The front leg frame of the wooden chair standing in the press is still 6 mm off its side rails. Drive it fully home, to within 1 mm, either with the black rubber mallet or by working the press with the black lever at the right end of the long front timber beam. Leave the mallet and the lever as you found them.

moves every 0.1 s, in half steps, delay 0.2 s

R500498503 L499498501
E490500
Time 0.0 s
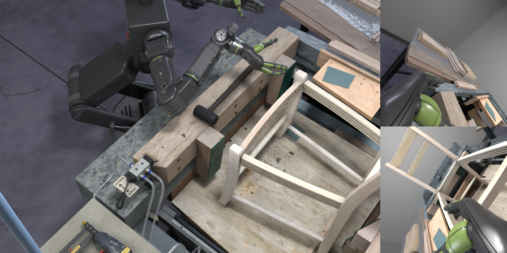C554 R573824567596507527523530408096t515488623i521606624m504606625r487607622l472604602e477835524 L561860667559515421421489439096t515512623i521394624m504394625r487393622l472396602e492904740

E469500
E446500
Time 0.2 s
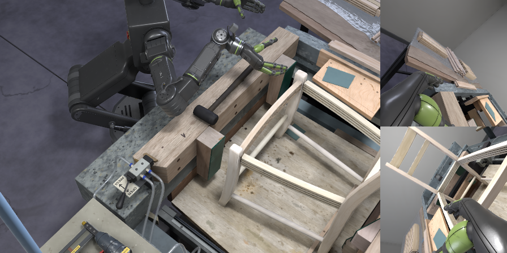C554 R573824567596507527523530408096t515488623i521606624m504606625r487607622l472604602e477835524 L561860667559515421421489439096t515512623i521394624m504394625r487393622l472396602e492904740

E437500
E450500
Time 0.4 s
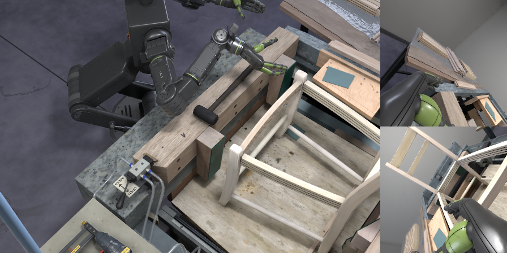C554 R573824567596507527523530408096t515488623i521606624m504606625r487607622l472604602e477835524 L561860667559515421421489439096t515512623i521394624m504394625r487393622l472396602e492904740

hold
hold
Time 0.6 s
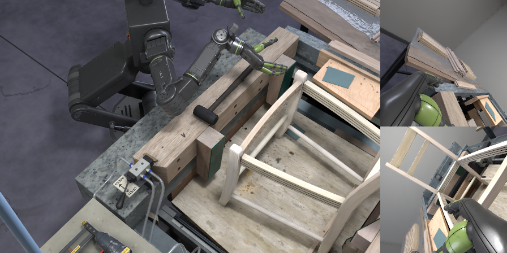C554 R573824567596507527523530408096t515488623i521606624m504606625r487607622l472604602e477835524 L561860667559515421421489439096t515512623i521394624m504394625r487393622l472396602e492904740

hold
hold
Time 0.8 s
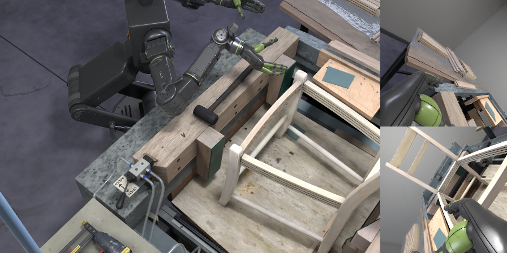C554 R573824567596507527523530408096t515488623i521606624m504606625r487607622l472604602e477835524 L561860667559515421421489439096t515512623i521394624m504394625r487393622l472396602e492904740

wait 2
R493494492497506505500t500502501i500498501m500498500r500498500l500498501
R486492482497512512500t500512501i500488501m500488500r500488500l500491505
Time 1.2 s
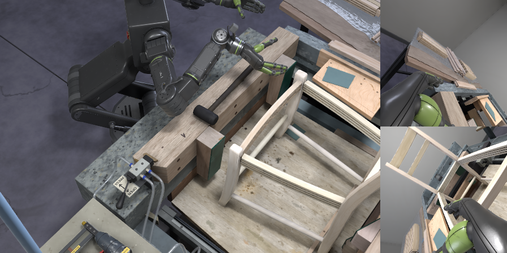C554 R573824567596507527523530408096t515488623i521606624m504606625r487607622l472604602e477835524 L561860667559515421421489439096t515512623i521394624m504394625r487393622l472396602e492904740

R477488469496518518500t500511501m500488500r500488500l500492504
R469488454495524524500t500513500i500489500m500488500r500489500l501493504
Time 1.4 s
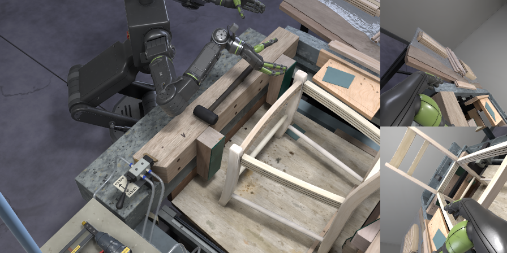C554 R572824566597510524520530407096t515490624i521604625m504605625r487605622l472603603e476832524 L561860667559515421421489439096t515512623i521394624m504394625r487393622l472396602e492904740

R462492446496528527500t500512500i500489500m500488500r500488500l501489503
R455496441498528528500t500513500i500488500m500488500r500488500l500489502
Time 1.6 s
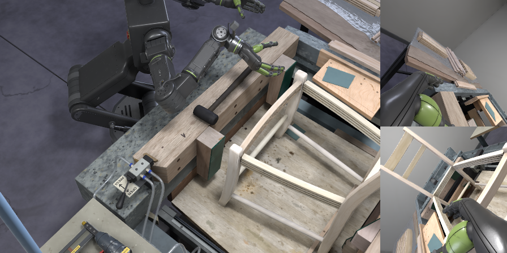C554 R569823561597518516510529405080t515499624i521594625m504595625r488595622l472595607e474829525 L561860667559515421421489439096t515512623i521394624m504394625r487393622l472396602e492904740

R451498436499528526500t500506500i500491500m500494500r500490500l500492501
R447502430499530524500t500504500m500495500r500495500l500496500e466486501
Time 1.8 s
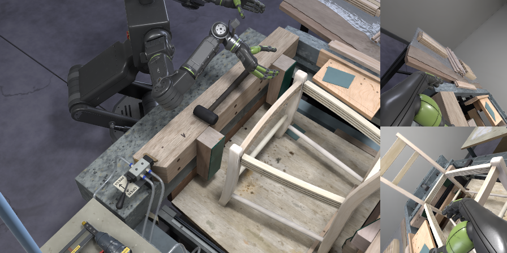C554 R565823554596528506497528404065t515507624i521586626m504587625r488587622l473588609e472827525 L561860667559515421421489439096t515512623i521394624m504394625r487393622l472396602e492904740

R440506427499530524500t500504500m500499500e444470506
R433506423502530523500t501516498i500493499m500495499e424456514
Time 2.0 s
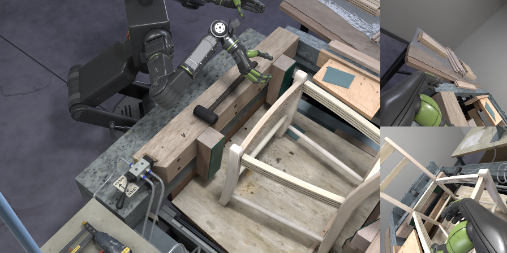C554 R558824544592539493481527405055t515512624i521580626m504582625r488581622l473583609e468826525 L561860667559515421421489439096t515512623i521394624m504394625r487393622l472396602e492904740

R428510423503530521500t500504500i500497500m500498500e413448524
R427512422504530520500t500496500i500502500e411448532
